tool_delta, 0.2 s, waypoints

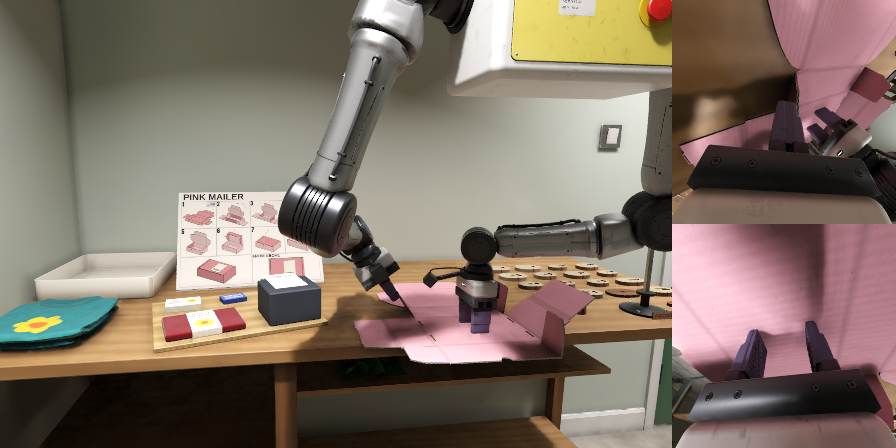R 306 351 884, 0 100 0, -12 0 99, 50. L 137 315 968, 56 83 7, 82 -56 10, 0. Base. Camera 366, 0 15 99, 100 -1 0

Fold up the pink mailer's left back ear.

R499499508500500500501 L501531509520500500501 B500500500
